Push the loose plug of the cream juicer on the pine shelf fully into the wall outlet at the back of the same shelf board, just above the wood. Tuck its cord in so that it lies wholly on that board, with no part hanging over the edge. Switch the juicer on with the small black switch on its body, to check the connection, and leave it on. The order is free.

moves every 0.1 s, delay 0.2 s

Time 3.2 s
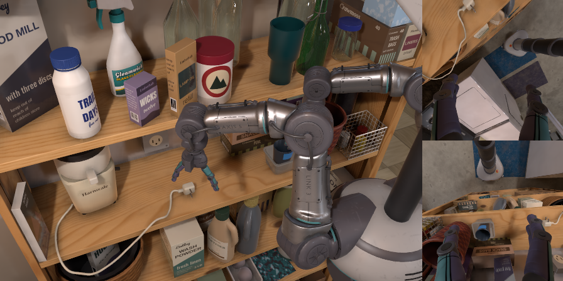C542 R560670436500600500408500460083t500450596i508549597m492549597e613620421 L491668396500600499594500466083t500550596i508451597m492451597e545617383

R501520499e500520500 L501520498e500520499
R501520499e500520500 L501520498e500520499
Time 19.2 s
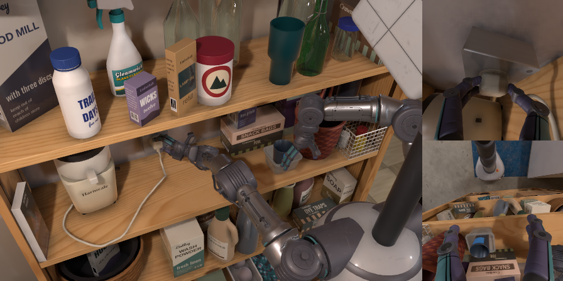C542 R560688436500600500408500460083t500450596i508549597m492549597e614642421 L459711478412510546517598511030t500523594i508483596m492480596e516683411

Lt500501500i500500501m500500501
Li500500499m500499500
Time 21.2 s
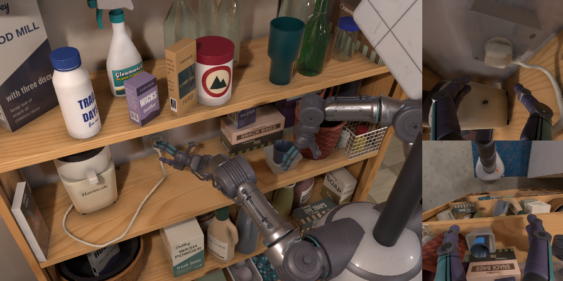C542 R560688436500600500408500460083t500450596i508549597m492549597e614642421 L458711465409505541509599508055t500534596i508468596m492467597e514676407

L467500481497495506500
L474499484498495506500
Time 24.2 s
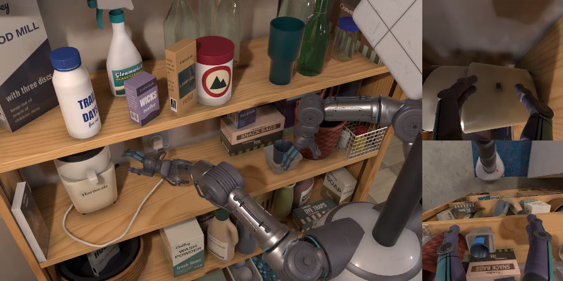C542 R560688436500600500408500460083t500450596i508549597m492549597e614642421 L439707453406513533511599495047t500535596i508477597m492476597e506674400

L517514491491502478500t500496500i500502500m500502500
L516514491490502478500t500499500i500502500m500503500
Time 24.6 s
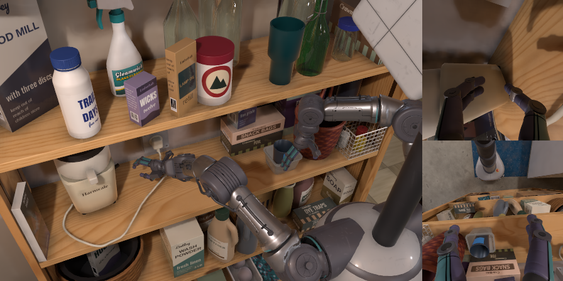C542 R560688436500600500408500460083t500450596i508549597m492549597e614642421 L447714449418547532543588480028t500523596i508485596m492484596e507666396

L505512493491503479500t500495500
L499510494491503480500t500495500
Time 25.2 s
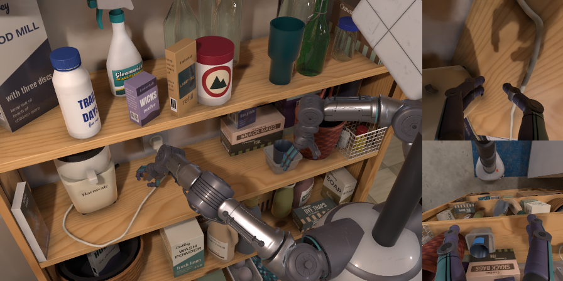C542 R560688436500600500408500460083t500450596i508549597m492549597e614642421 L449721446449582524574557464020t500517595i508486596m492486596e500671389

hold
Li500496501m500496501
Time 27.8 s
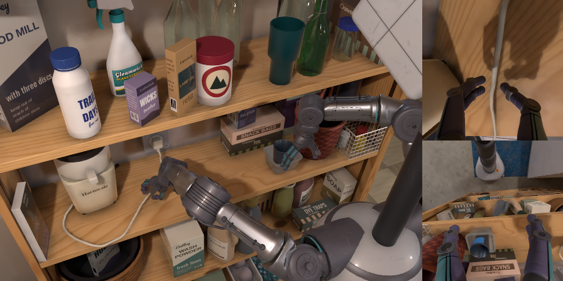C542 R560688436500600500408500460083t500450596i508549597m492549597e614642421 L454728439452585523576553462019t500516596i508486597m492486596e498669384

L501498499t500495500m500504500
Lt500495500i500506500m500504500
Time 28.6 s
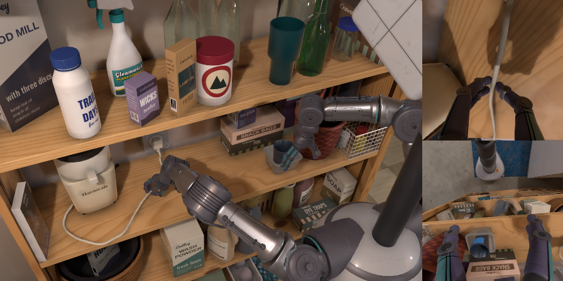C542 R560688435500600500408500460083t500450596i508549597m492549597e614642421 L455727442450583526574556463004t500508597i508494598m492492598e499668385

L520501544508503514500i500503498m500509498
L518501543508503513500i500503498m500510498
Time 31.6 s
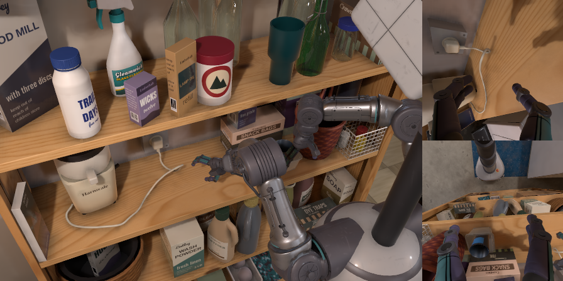C542 R559688436500600500408500460083t500450596i508549597m492549597e613642421 L493711447435565538556576467051t500531596i508469597m492470597e527646391

hold
hold
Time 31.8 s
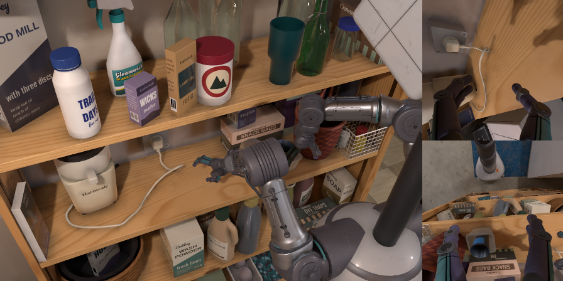C542 R560688436500600500408500460083t500450596i508549597m492549597e614642421 L493711447435565538556576467051t500531596i508469597m492470597e527646390

hold
hold
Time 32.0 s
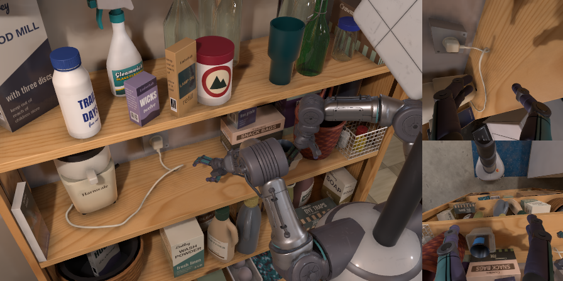C542 R560688436500600500408500460083t500450596i508549597m492549597e614642421 L493711447435565538556576467051t500531596i508469597m492470597e527646390

L500501498
hold
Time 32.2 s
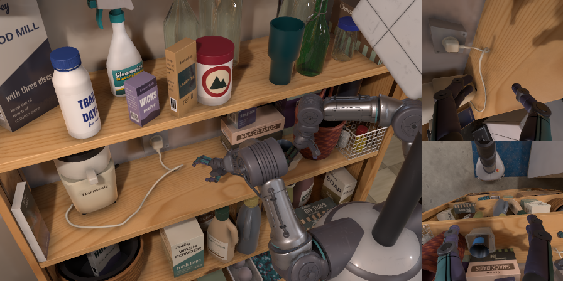C542 R560688436500600500408500460083t500450596i508549597m492549597e614642421 L493711447435565538556576467051t500531596i508469597m492470597e527646390

L500502499
hold
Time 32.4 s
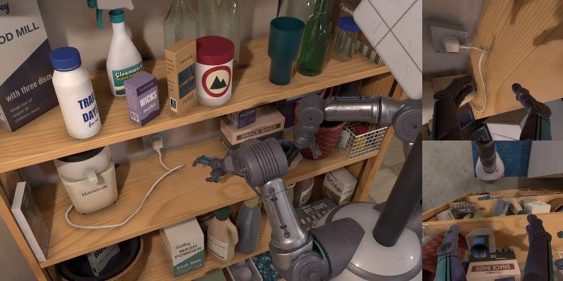C542 R560688436500600500408500460083t500450596i508549597m492549597e614642421 L493711447435565538556576467051t500531596i508469597m492470597e527646390

hold
hold
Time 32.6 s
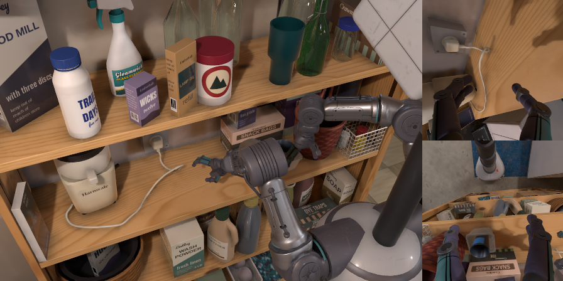C542 R560688436500600500408500460083t500450596i508549597m492549597e614642421 L493711447435565538556576467051t500531596i508469597m492470597e527646390

hold
hold
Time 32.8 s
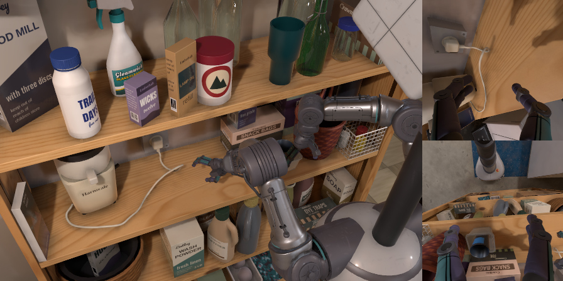C542 R560688436500600500408500460083t500450596i508549597m492549597e614642421 L493711447435565538556576467051t500531596i508469597m492470597e527646390

hold
hold
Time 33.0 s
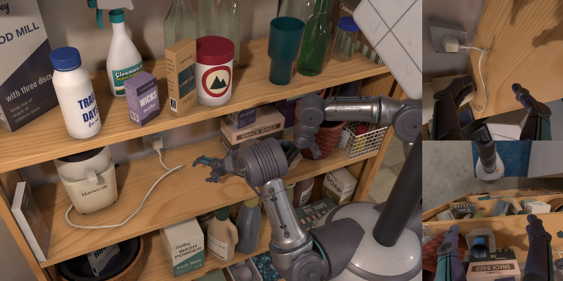C542 R560688436500600500408500460083t500450596i508549597m492549597e614642421 L493711447435565538556576467051t500531596i508469597m492470597e527646390

hold
hold
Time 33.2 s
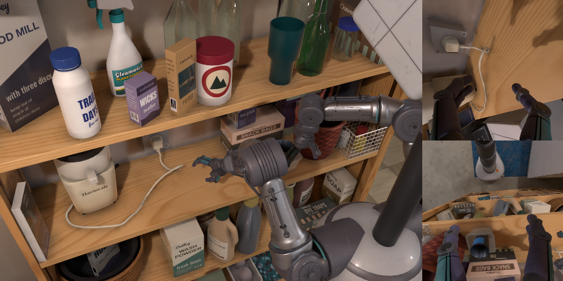C542 R560688436500600500408500460083t500450596i508549597m492549597e614642421 L493711447435565538556576467051t500531596i508469597m492470597e527646390

hold
hold
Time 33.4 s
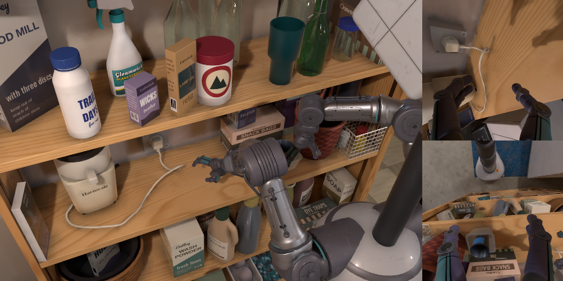C542 R560688436500600500408500460083t500450596i508549597m492549597e614642421 L493711447435565538556576467051t500531596i508469597m492470597e527646390

hold
hold
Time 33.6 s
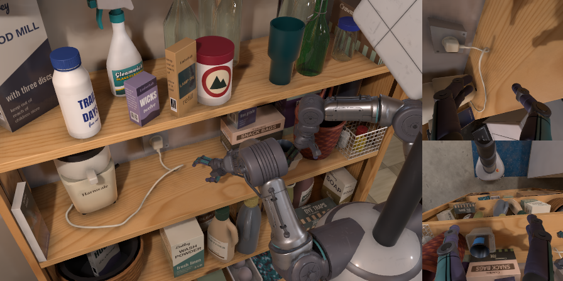C542 R560688436500600500408500460083t500450596i508549597m492549597e614642421 L493711447435565538556576467051t500531596i508469597m492470597e527646390

hold
hold
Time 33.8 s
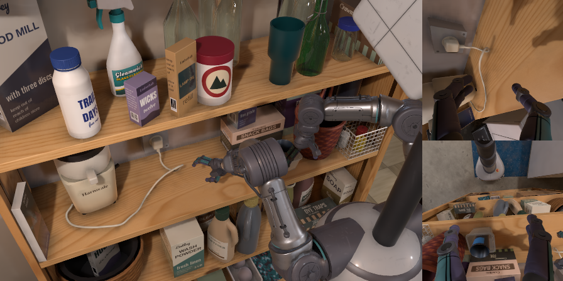C542 R560688436500600500408500460083t500450596i508549597m492549597e614642421 L493711447435565538556576467051t500531596i508469597m492470597e527646390

done
